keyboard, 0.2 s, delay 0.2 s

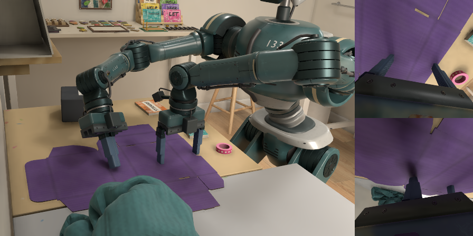R -118 457 783, 35 78 -52, 60 24 77, 0. L 37 461 856, 0 100 0, 83 0 56, 100. Base. Camera 1275, 3 39 92, 100 -7 0

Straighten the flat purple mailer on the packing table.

R> d1 r5 L> f4 w1 q1
